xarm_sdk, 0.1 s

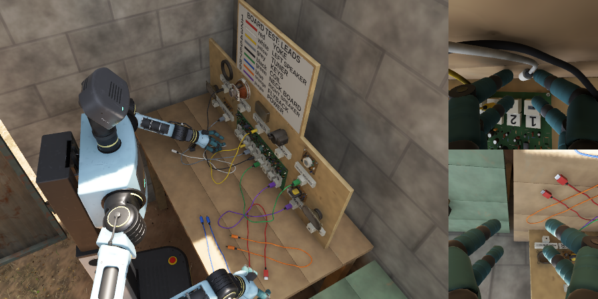R 408 -384 206, 54 20 -82, -34 94 0, 50, tips 19 -33 131, 19 33 131, -19 33 131, -19 -33 131. L 463 379 28, 85 0 -53, 1 100 0, 22, tips 19 19 131, 19 -19 131, -19 -19 131, -19 19 131. Base. Camera 218 -777 1318, 15 65 -75, 97 -22 0
right.set_servo_cartesian([408.0, -384.4, 206.0, 180.0, 34.9, -160.0])
right.set_gripper_position(382)
right.move_thumb(18.8, -33.3, 130.8)
right.move_index(18.6, 33.2, 130.9)
right.move_middle(-18.6, 32.8, 130.7)
right.move_ring(-18.6, -33.4, 130.8)
left.set_servo_cartesian([462.8, 379.4, 27.8, 179.9, 57.8, 179.6])
left.set_gripper_position(168)
left.move_thumb(18.8, 19.0, 130.9)
left.move_index(18.6, -19.2, 131.0)
left.move_middle(-18.6, -19.2, 131.1)
left.move_ring(-18.6, 18.7, 131.3)
base.move(0.0, 0.0, 0.0)

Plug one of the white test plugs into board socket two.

right.set_servo_cartesian([408.2, -384.1, 206.0, 179.9, 34.9, -160.0])
right.set_gripper_position(384)
right.move_thumb(18.8, -33.3, 131.6)
right.move_index(18.6, 33.5, 131.0)
right.move_middle(-18.6, 33.7, 131.0)
right.move_ring(-18.6, -33.7, 130.9)
left.set_servo_cartesian([466.9, 380.2, 27.5, 179.9, 57.8, 171.6])
left.move_thumb(18.9, 19.4, 131.0)
left.move_index(18.6, -18.9, 131.5)
left.move_middle(-18.6, -18.9, 131.5)
left.move_ring(-18.6, 19.0, 131.4)
